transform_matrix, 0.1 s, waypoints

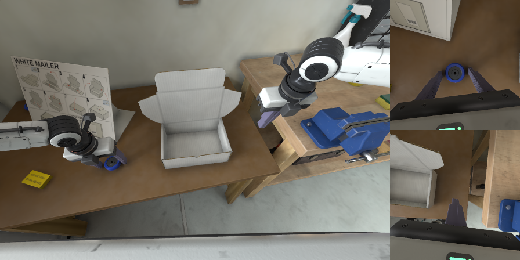R 474 -241 162, 21 2 -98, 10 -100 0, 0. L 410 315 16, 15 3 -99, 17 -99 0, 82. Base. Head -1 53. Camera 144 -2 568, 60 -1 -80, -2 -100 0
right matrix: 0.973 0.099 0.207 0.474 0.097 -0.995 0.018 -0.241 0.207 0.002 -0.978 0.162; gripper: 0.000
left matrix: 0.974 0.169 0.150 0.410 0.167 -0.986 0.030 0.315 0.153 -0.004 -0.988 0.016; gripper: 0.082
base: 0.000 0.000 0.000
head: -0.022 0.924

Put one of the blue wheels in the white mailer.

right matrix: 0.974 0.101 0.203 0.473 0.099 -0.995 0.019 -0.241 0.204 0.002 -0.979 0.162
left matrix: 0.973 0.168 0.156 0.410 0.167 -0.986 0.021 0.316 0.158 0.006 -0.987 0.016; gripper: 0.076
head: -0.016 0.924
